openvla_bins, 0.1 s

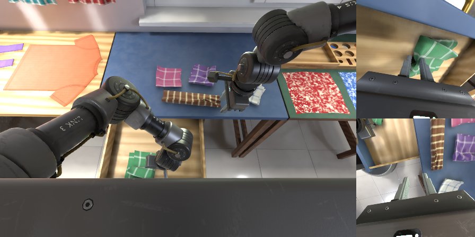R 158 -49 607, -14 33 93, 0 -94 34, 35. L -106 211 779, -36 36 86, -93 -17 -32, 22. Base. Head 0 62. Camera 1486, 0 -47 -88

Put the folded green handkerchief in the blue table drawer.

128 128 128 128 128 128 80 132 126 125 129 130 127 52 128 128 128 128 128
